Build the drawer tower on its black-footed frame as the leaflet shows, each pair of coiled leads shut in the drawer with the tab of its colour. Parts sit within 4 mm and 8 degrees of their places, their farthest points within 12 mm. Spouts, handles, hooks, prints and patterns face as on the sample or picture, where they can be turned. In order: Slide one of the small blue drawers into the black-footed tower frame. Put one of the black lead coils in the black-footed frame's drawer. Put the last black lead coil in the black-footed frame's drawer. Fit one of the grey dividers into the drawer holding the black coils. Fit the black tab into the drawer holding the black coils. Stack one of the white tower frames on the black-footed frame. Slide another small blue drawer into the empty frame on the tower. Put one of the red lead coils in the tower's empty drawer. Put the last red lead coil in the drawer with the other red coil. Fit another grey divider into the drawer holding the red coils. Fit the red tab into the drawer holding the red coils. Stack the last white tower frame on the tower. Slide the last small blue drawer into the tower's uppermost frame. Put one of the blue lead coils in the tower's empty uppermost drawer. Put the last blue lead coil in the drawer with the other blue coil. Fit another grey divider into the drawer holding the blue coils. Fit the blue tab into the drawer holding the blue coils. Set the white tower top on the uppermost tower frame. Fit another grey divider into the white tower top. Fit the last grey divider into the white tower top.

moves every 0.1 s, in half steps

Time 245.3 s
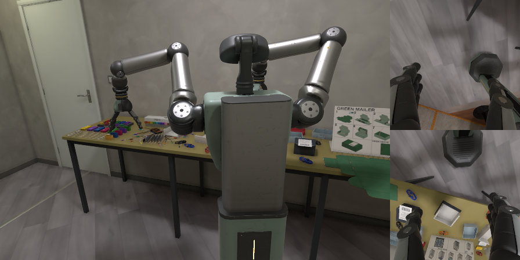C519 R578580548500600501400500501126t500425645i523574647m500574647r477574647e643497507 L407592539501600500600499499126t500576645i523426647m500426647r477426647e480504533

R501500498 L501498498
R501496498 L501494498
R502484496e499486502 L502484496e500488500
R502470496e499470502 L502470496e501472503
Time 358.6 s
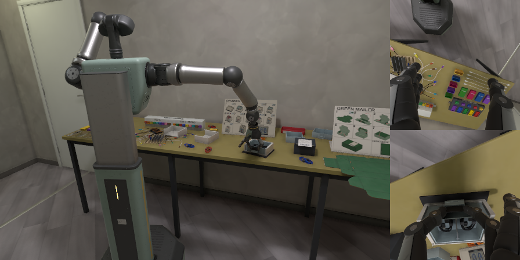C519 R588653594513597521421498561031t500475645i523592637m500523647r477594636e542533534 L328581656500600500401500511126t500576645i523426647m500426647r477426647e367457613

R500498500i500498501r500496503
Rr500498501
hold
Rr500499500
hold
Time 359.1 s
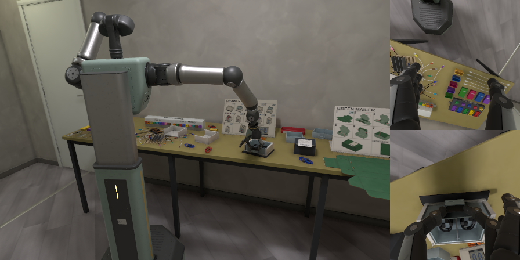C519 R589653595513597521421498561031t500475645i523591638m500523647r477591638e542533534 L328581656500600500401500511126t500576645i523426647m500426647r477426647e367457613

hold
hold
R498496499
hold
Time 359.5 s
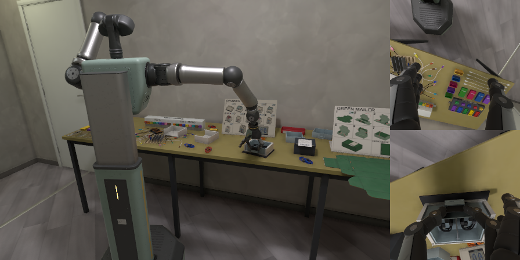C519 R589653595513597521421498561031t500475645i523591638m500523647r477590638e542533534 L328581656500600500401500511126t500576645i523426647m500426647r477426647e367457613

R498498499
R498498499
hold
hold
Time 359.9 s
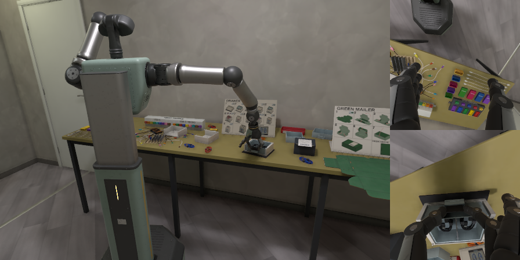C519 R589653595513597521421498561031t500475645i523591638m500523647r477590638e542533534 L328581656500600500401500511126t500576645i523426647m500426647r477426647e367457613

Rt500502499m500497499
Rt500499500m500499500
Rm500501500
Rt500499500
Rt500499500m500501500
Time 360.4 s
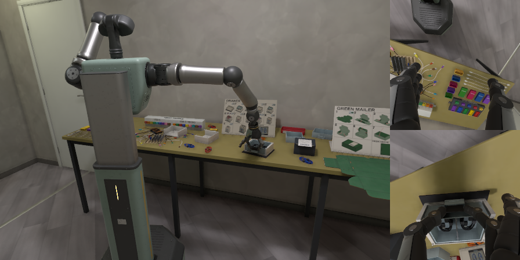C519 R589653595513597521421498561033t500474645i523591638m500525647r477590638e542533535 L328581656500600500401500511126t500576645i523426647m500426647r477426647e367457613

Rt500498500m500502500
Rt500495500i500501500m500505500r500501500
Rt500494500i500506496m500506500r500506496
Ri500508494r500508494
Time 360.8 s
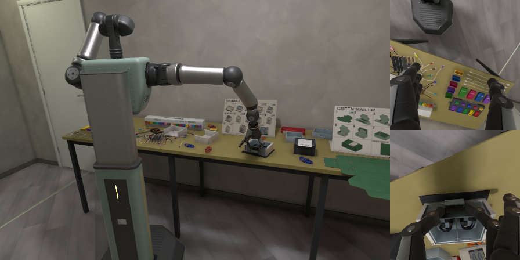C519 R589653595513597521421498561043t500469645i523594636m500529647r477593636e542533535 L328581656500600500401500511126t500576645i523426647m500426647r477426647e367457613

Ri500508494r500509493
Rt500499500i500506495r500507495
Rm500500499
R498492499i500501499r500502498
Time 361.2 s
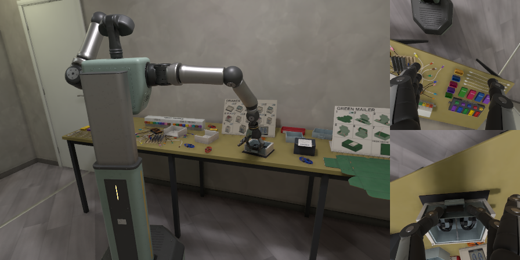C519 R589653595513597521421498561045t500468645i523599632m500531647r477602630e542533534 L328581656500600500401500511126t500576645i523426647m500426647r477426647e367457613

R498482499
R497470497r500501499
R495458496i500504497r500502498
R496458494
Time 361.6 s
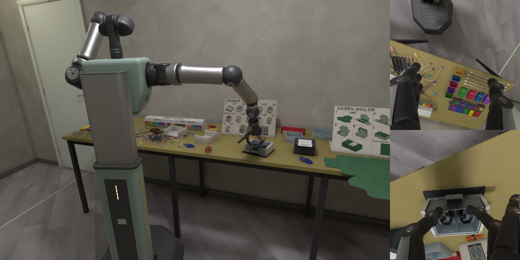C519 R588646594513597521421498561045t500468645i523601630m500531646r477600632e541532531 L328581656500600500401500511126t500576645i523426647m500426647r477426647e367457613

R495466496i500502498r500504497
R497478497
R496488498r500503497
Rr500501499
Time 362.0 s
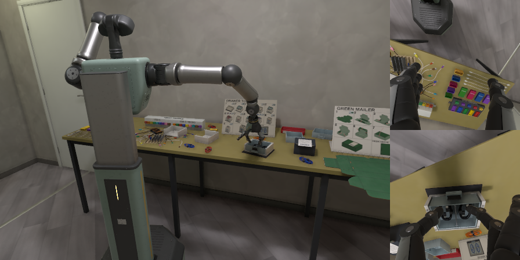C519 R588642594513597521421498561045t500468645i523603629m500531646r477603629e540531528 L328581656500600500401500511126t500576645i523426647m500426647r477426647e367458613

R499498497
hold
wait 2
Rt500496501m500504501
Rt500478502m500521502
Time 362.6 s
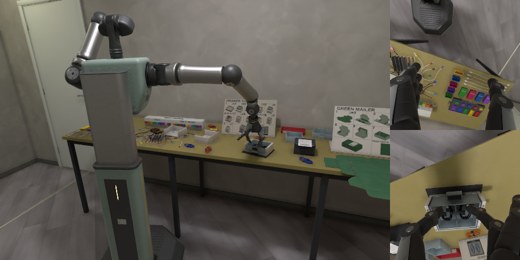C519 R588642594513597521421498561046t500467645i523603629m500531646r477603629e540531528 L328581656500600500401500511126t500576645i523426647m500426647r477426647e367458613

Rt500453496m500544498
Rt500441484m500555488
Rt500449479m500550481
Rm500532483
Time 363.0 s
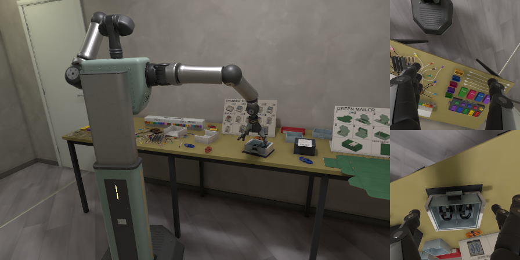C519 R588642594513597521421498561126t500415637i523603629m500586639r477603629e540531528 L328581656500600500401500511126t500576645i523426647m500426647r477426647e367458613

Rt500483488m500516489
Rt500494495
Rt500494495
hold
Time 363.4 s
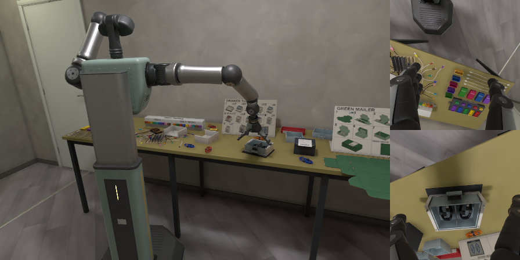C519 R588642594513597521421498561126t500401628i523603629m500601630r477603629e540531528 L328581656500600500401500511126t500576645i523426647m500426647r477426647e367458613

hold
R483498510t500504503i500496502m500496502r500495502
R467498523499498502500t500506505i500494503m500494503r500494503
R447496539e505508513
